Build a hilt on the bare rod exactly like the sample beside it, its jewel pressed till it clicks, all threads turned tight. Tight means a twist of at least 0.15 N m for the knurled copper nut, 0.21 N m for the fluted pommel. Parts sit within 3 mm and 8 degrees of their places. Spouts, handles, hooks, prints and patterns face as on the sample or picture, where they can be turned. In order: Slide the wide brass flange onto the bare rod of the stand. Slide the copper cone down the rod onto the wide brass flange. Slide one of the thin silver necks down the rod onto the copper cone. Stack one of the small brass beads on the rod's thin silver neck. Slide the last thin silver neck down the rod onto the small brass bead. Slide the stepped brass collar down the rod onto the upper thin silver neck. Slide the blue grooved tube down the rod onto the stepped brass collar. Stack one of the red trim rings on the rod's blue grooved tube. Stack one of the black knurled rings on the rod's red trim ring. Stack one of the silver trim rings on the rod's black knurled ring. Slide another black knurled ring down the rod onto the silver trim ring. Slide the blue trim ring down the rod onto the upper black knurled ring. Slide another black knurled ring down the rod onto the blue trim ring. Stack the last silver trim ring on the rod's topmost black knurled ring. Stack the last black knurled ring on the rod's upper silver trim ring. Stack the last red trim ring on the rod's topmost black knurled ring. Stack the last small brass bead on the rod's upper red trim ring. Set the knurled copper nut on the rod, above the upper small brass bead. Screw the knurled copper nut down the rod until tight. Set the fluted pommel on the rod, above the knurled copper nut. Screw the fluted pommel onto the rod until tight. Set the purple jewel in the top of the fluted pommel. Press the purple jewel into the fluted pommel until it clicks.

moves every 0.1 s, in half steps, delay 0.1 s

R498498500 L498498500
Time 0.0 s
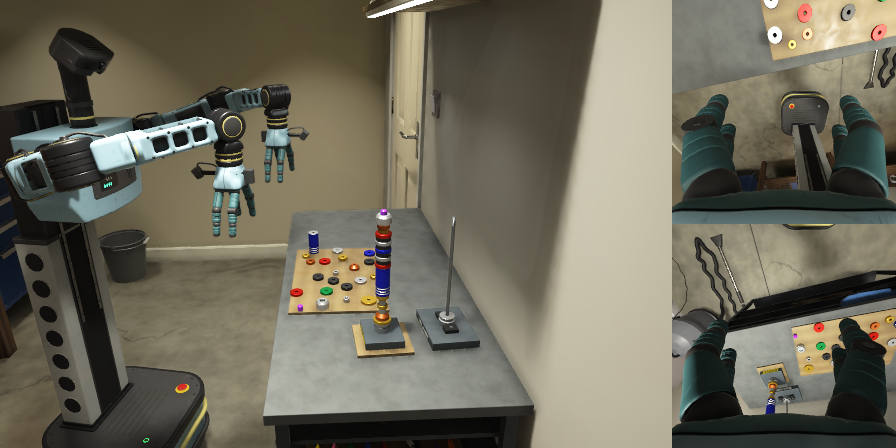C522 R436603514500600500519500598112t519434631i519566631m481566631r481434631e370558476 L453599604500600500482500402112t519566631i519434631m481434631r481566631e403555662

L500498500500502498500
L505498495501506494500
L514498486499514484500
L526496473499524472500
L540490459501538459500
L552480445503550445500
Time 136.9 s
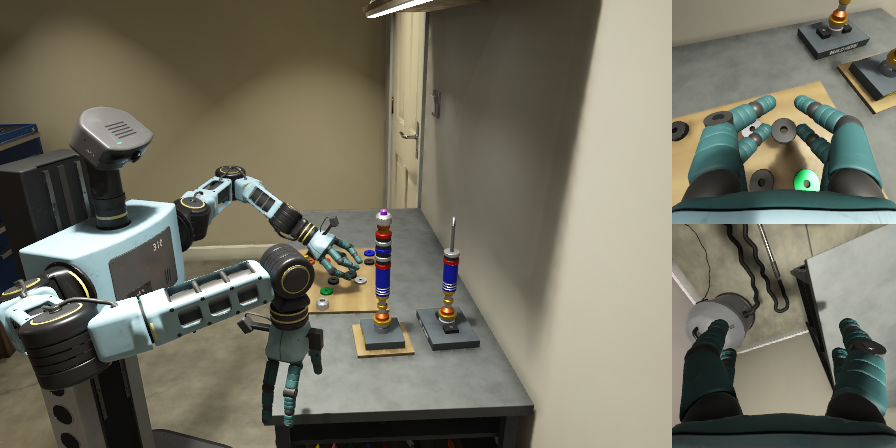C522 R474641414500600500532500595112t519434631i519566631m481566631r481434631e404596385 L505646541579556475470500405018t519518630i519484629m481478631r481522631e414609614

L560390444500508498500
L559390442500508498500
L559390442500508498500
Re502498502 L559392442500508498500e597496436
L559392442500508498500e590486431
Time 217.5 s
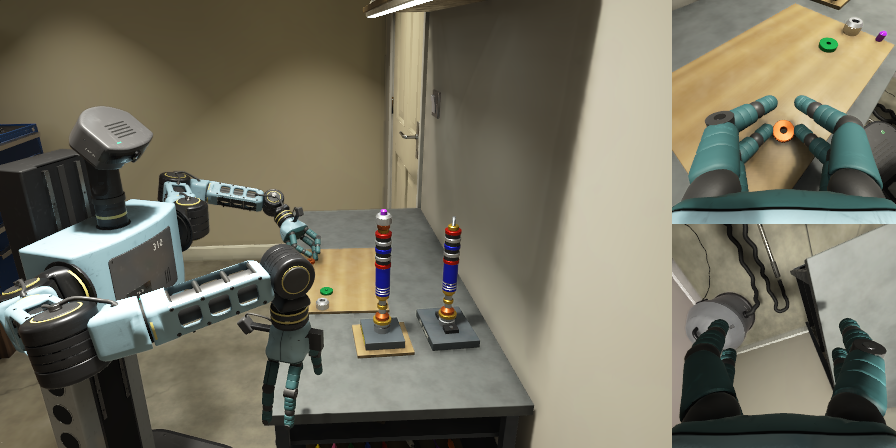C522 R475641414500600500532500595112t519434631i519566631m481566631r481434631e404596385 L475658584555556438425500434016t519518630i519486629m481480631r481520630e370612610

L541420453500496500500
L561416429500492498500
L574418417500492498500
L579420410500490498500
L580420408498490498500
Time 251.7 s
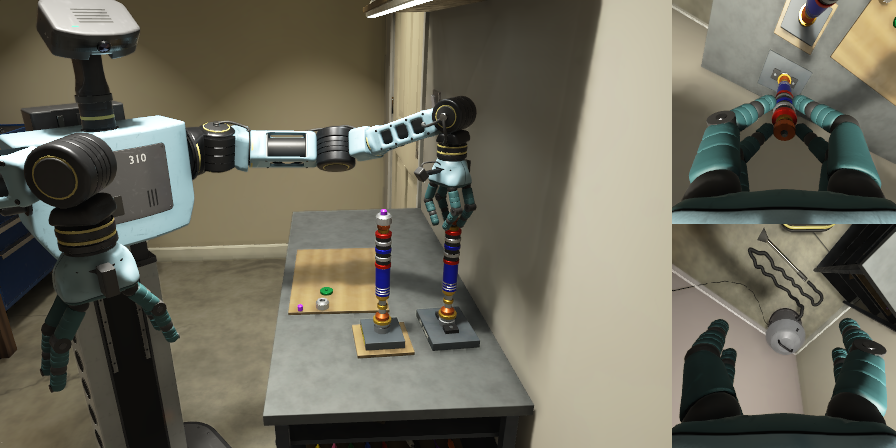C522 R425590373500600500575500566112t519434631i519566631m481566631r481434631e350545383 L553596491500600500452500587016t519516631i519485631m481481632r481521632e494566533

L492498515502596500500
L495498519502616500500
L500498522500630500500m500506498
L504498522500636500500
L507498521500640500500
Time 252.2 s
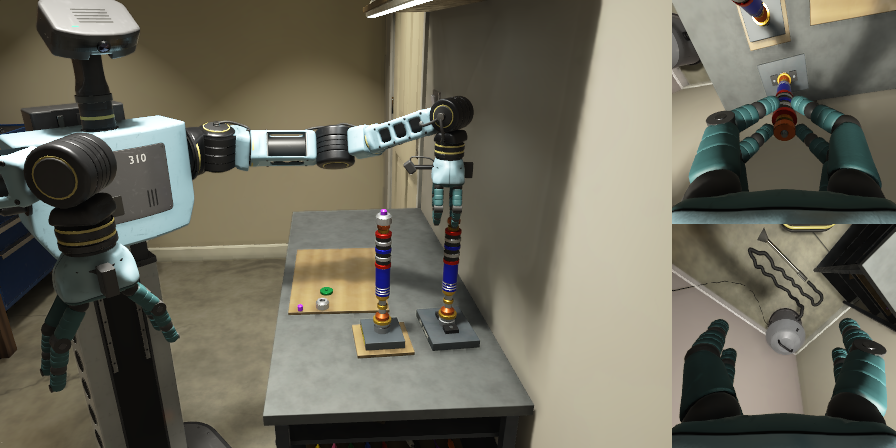C522 R425590373500600500575500566112t519434631i519566631m481566631r481434631e350545383 L552597494500600500524500597011t519515629i519488628m481481630r481520631e493566537

L511498518500640500500i500499501
L514498514500640500500
L516498510502640498500
L519498505502642498500
L518498501502642498500i500501500
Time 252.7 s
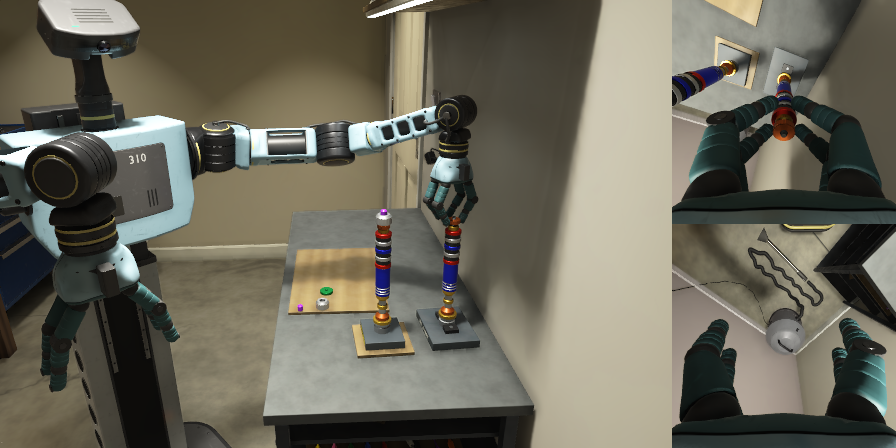C522 R425590373500600500575500567112t519434631i519566631m481566631r481434631e350545383 L555597498500600500595500531012t519515629i519487629m481481631r481520631e493564537

L520496497500642498500
L517496493500640498500
L516498489500640498500
L512498486502634498500
L510496484502624500500
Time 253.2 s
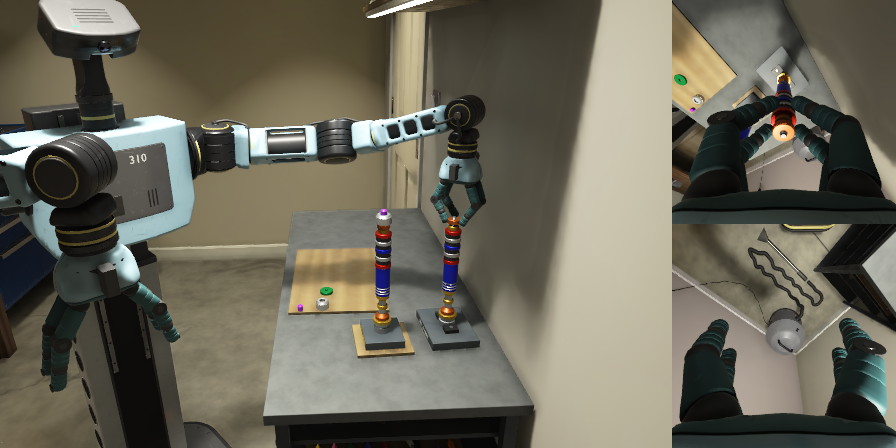C522 R425590373500600500575500566112t519434631i519566631m481566631r481434631e350545383 L560597497500600500576500435011t519515629i519488629m481480631r481519631e494562532

L506496485502602500500
L502496488500578500500
L499498492500548498500
hold
hold
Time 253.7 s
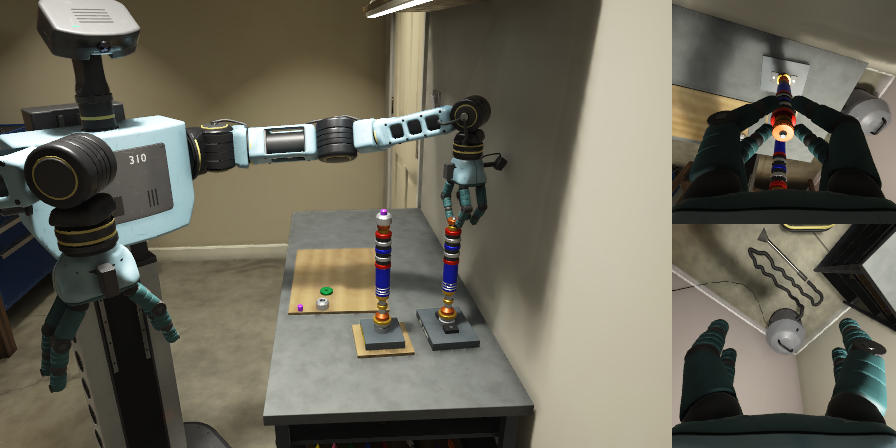C522 R425590373500600500575500566112t519434631i519566631m481566631r481434631e350545383 L562597494500600500524500403011t519515629i519488629m481480631r481519631e494560527

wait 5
Li500499500
Lt500503501i500496501m500504499r500498499
Lt500507502i500491502m500499500r500503500
Lt500510502i500488502m500495501r500506501
Lm500495500
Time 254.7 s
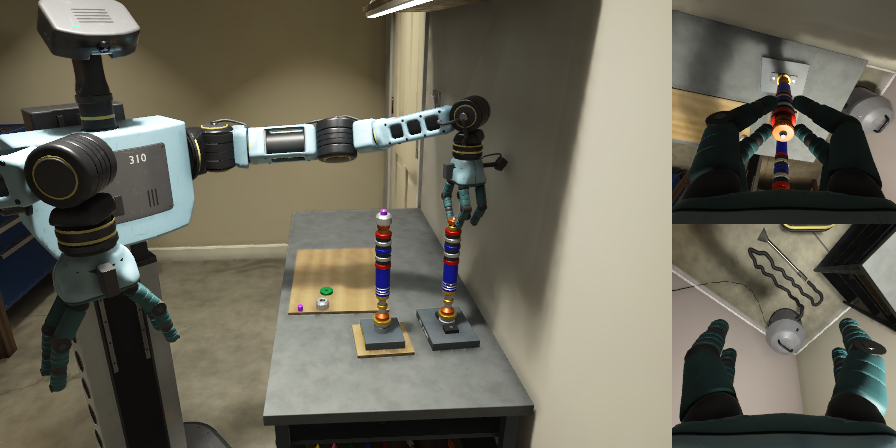C522 R425590373500600500575500566112t519434631i519566631m481566631r481434631e350545383 L562597494500600500523500403017t519518630i519484630m481479631r481520631e494560527

Lt500504500m500496500r500504500
Lm500498500r500502500
hold
L494498503500496500500
L495498505500480500500
L493498507500458500500
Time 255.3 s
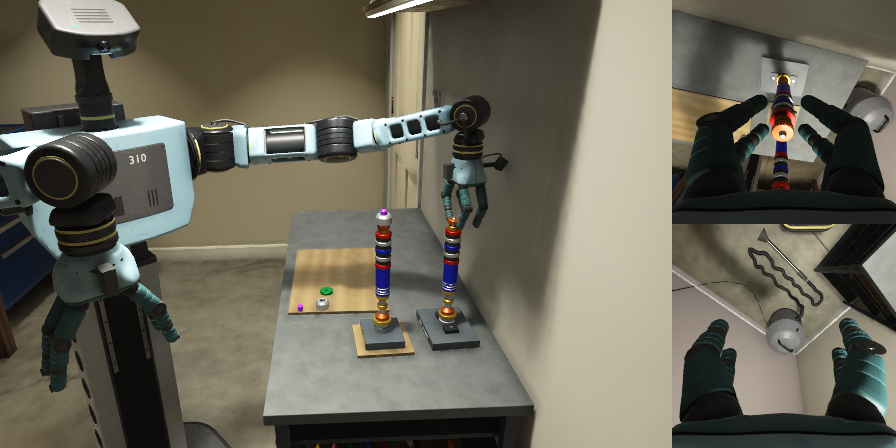C522 R425590373500600500575500566112t519434631i519566631m481566631r481434631e350545383 L562597494500600500523500403034t519525631i519475631m481475631r481525631e494560527

L490498512500428500500
L486498514498402500500
L482498515498382500500
L480498513498370500500
L478498512500362500500
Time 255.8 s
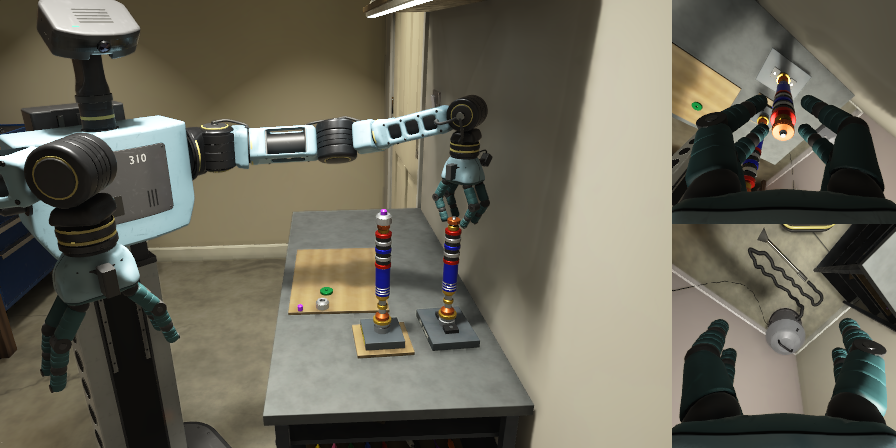C522 R425590373500600500575500566112t519434631i519566631m481566631r481434631e350545383 L560597496500600500569500428034t519525631i519475631m481474631r481525631e494561531

L475498508500360500500
L474498502500358500500
L474498500500358500500
L475498494498358500500
L476498490498358500500
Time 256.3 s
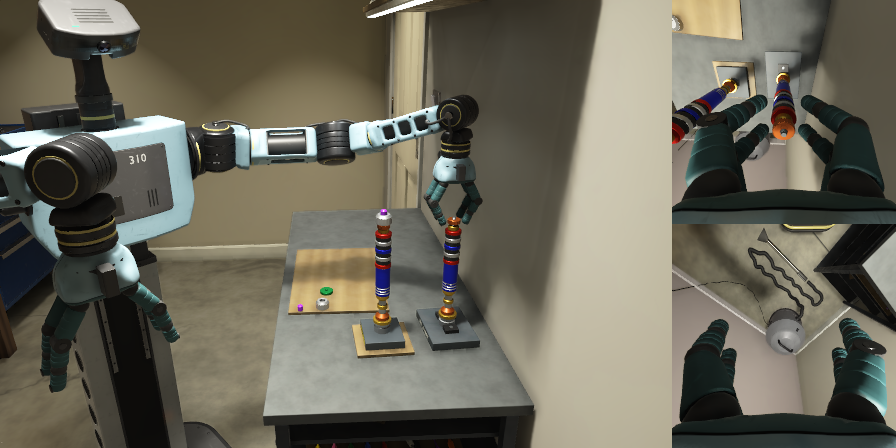C522 R425590373500600500575500566112t519434631i519566631m481566631r481434631e350545383 L556597497501600500598499520034t519525631i519475631m481474631r481525631e494564537

L479498485498358500500
L483498482498360502500
L487498480498360502500
L491498479498360500500
L495498481500366500500
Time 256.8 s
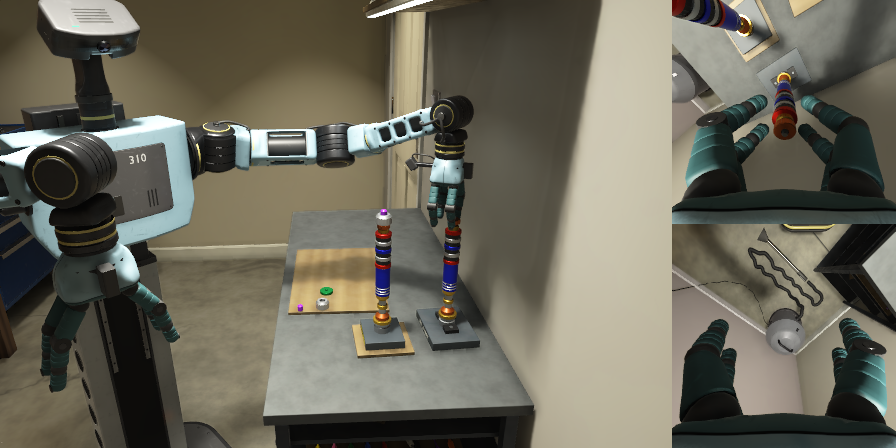C522 R425590373500600500575500566112t519434631i519566631m481566631r481434631e350545383 L553597494500600500534500594034t519525631i519475631m481474631r481525631e493566538

L497498482500378500500
L500498486500400500500
L500498488500424500500
L499498494500454498500
hold
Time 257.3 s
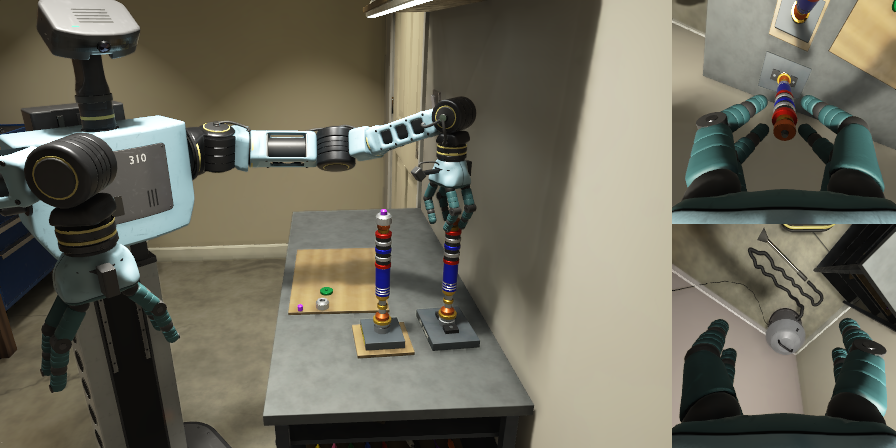C522 R425590373500600500575500567112t519434631i519566631m481566631r481434631e350545383 L553597491500600500454500589034t519525631i519475631m481474631r481525631e494566534

hold
hold
hold
L498498500498500502500t500493500i500507500m500507500r500493500
Lt500488500i500512500m500512500r500488500
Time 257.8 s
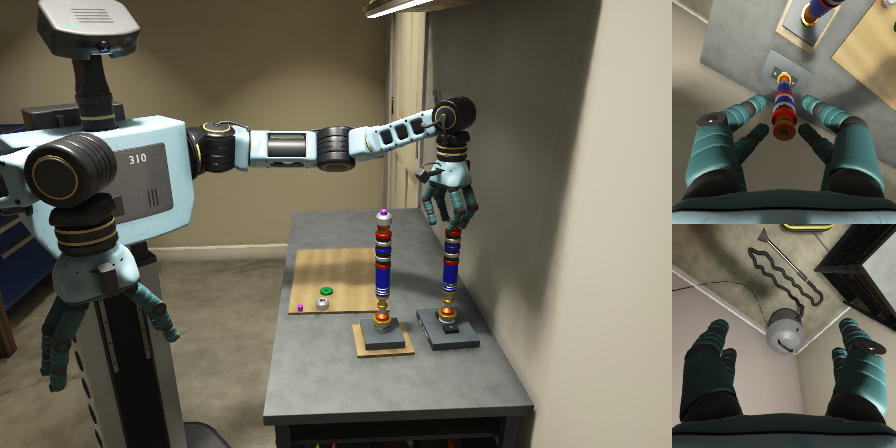C522 R425590373500600500575500566112t519434631i519566631m481566631r481434631e350545383 L553597491501600500446500584034t519525631i519475631m481475631r481525631e494567533

Lt500489500i500512500m500512500r500488500
L496498501500506500500t500499499i500503499m500503499r500496499
L494500503500522500500t500501498i500503497m500506496r500493496
L493500505500542500500m500506496
L494500511500570500500
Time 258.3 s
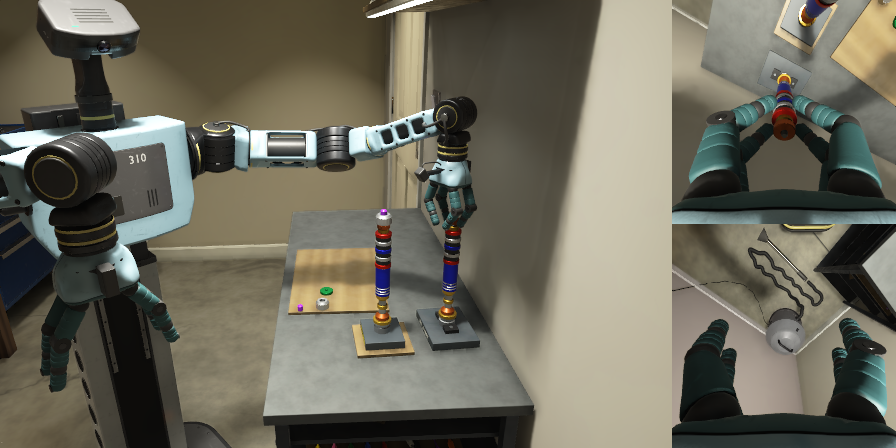C522 R425590373500600500575500566112t519434631i519566631m481566631r481434631e350545383 L553597491499600500451500587014t519516630i519486630m481481631r481520631e494566533

L492498515500596498500
L495498519500616498500
L497498521500630500500
L504498522500636500500
L507498519500640500500
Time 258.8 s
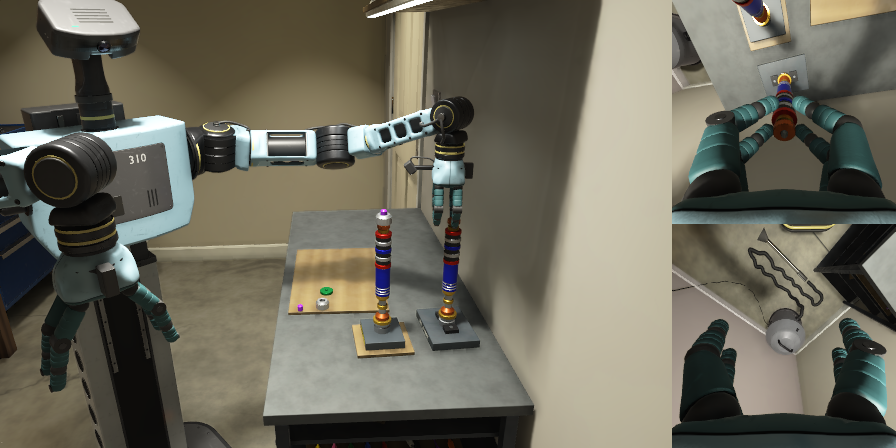C522 R425590373500600500575500566112t519434631i519566631m481566631r481434631e350545383 L552597494500600500524500597013t519516629i519487628m481481630r481520630e493566537

L511498516500640498500r500493498
L514498514500642498500
L516496512500642498500
L517496507500642498500
L518498501500640498500
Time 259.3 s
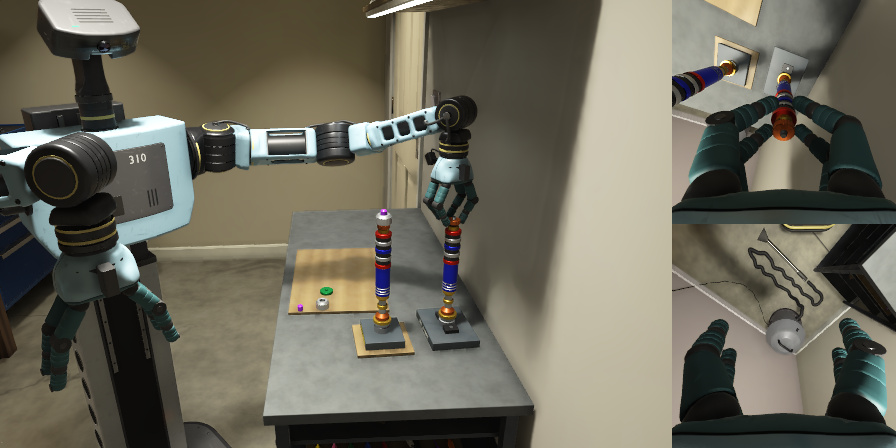C522 R425590373500600500575500567112t519434631i519566631m481566631r481434631e350545383 L556597498499600499595501530013t519516629i519487628m481480630r481519630e493565537

L520498497500640498500
L517498493500640498500
L516496489500640498500
L512496486500634498500
L510496484500624498500
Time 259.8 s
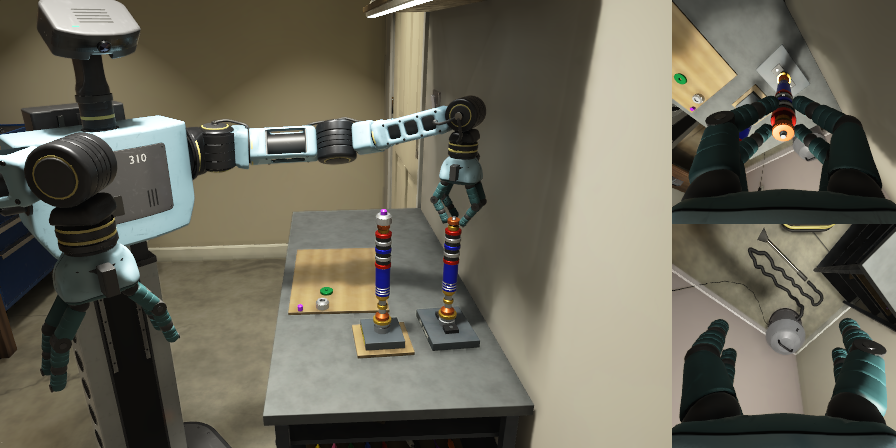C522 R425590373500600500575500566112t519434631i519566631m481566631r481434631e350545383 L560597497499600499576500435013t519516629i519487628m481480630r481519630e494562532

L506496485500602498500
L502496488500578498500
L499498494500548498500
hold
hold
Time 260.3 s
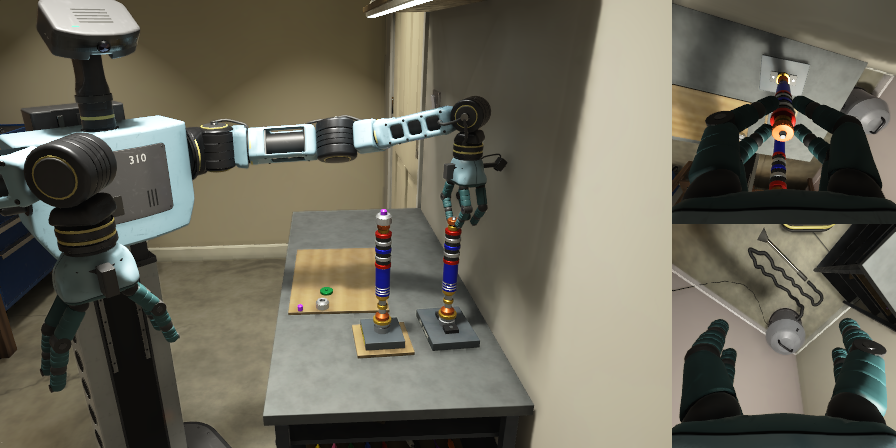C522 R425590373500600500575500566112t519434631i519566631m481566631r481434631e350545383 L562597494500600500524500403013t519516629i519487628m481479630r481519630e494560527

hold
hold
L496496501500500500500
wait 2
Lm500507498
Lt500502501i500496501m500504499r500498499
Lt500506501i500491502m500499500r500503500
L496498501t500509502i500488503m500496501r500506501
Lt500507501m500495501r500506501
hold
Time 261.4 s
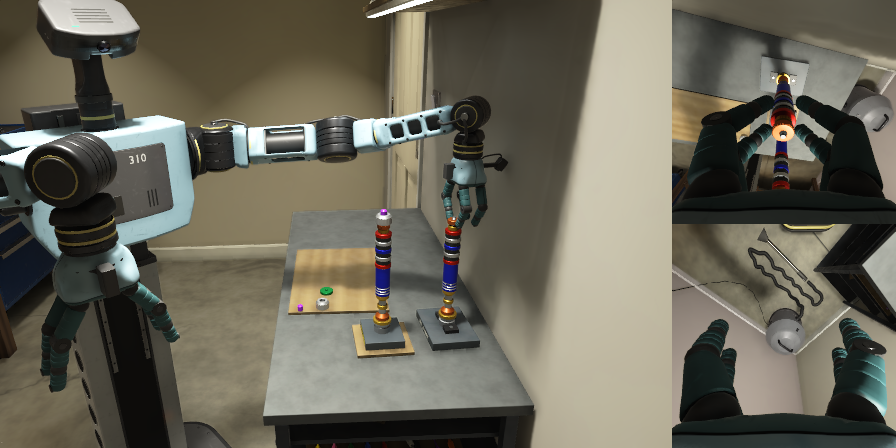C522 R425590373500600500575500567112t519434631i519566631m481566631r481434631e350545383 L562597494500600500523500403025t519521630i519480630m481478631r481521631e494560527

L496498501500496500500m500498500r500502500
L494498503500480500500i500499500
L493498507500458500500
L490498512500428500500
L486498514500402500500
